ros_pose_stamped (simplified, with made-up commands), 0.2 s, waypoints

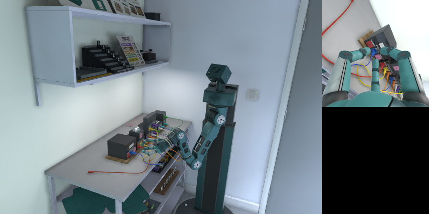R 369 -388 963, 10 -94 -33, -86 -25 45, 29, tips 0 -23 153, 20 11 153, -20 11 152. Base. Camera 1591 220 1671, -88 -36 -30, -39 92 4
pose: {position: {x: 0.3695, y: -0.3883, z: 0.9633}, orientation: {x: 0.722, y: -0.380, z: 0.319, w: 0.481}}
gripper: {position: 0.0288}
thumb: {thumb_x: 0.0000, thumb_y: -0.0227, thumb_z: 0.1527}
index: {index_x: 0.0197, index_y: 0.0114, index_z: 0.1526}
middle: {middle_x: -0.0197, middle_y: 0.0113, middle_z: 0.1524}
base: {forward: 0.0000, left: 0.0000, turn_left: 0.000}

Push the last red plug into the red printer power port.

pose: {position: {x: 0.3707, y: -0.3883, z: 0.9628}, orientation: {x: 0.721, y: -0.383, z: 0.317, w: 0.483}}
gripper: {position: 0.0290}
thumb: {thumb_x: 0.0000, thumb_y: -0.0233, thumb_z: 0.1523}
index: {index_x: 0.0194, index_y: 0.0115, index_z: 0.1525}
middle: {middle_x: -0.0197, middle_y: 0.0114, middle_z: 0.1528}
base: {forward: 0.0567, left: 0.0000, turn_left: 0.000}
